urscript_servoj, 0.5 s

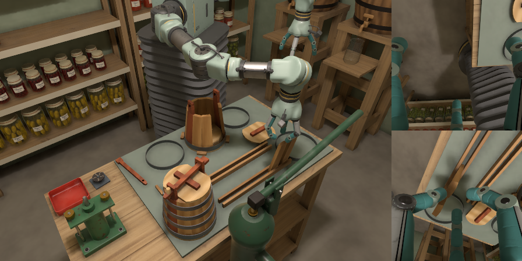R joints 85 40 -75 48 -141 118 -7, 625 -426 199, 1 0 -100, -91 42 -1, 34, tips 0 -25 146, 21 12 146, -21 12 146. L joints 97 13 -86 79 -125 119 -64, 544 27 276, 0 0 -100, 0 -100 0, 142, tips 0 82 147, 71 -41 147, -71 -41 147. Torso joints 410. Base. Camera 742 -1198 856, -38 66 -65, 88 47 -4
servoj([1.4801, 0.6996, -1.3018, 0.8457, -2.4572, 2.0545, -0.1308]) # right
rq_move(194) # right
set_thumb([0.000, -0.025, 0.146]) # right
set_index([0.021, 0.012, 0.146]) # right
set_middle([-0.021, 0.012, 0.146]) # right
servoj([1.6947, 0.2259, -1.5055, 1.3767, -2.1759, 2.0741, -1.1104]) # left
rq_move(0) # left
set_thumb([0.000, 0.082, 0.147]) # left
set_index([0.071, -0.041, 0.147]) # left
set_middle([-0.071, -0.041, 0.147]) # left
set_torso([0.410])
set_base([0.000, 0.000, 0.0000])

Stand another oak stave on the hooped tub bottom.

servoj([1.4777, 0.6914, -1.2987, 0.8242, -2.4596, 2.0415, -0.1253]) # right
set_middle([-0.021, 0.013, 0.146]) # right
set_base([0.000, 0.000, 0.0005])
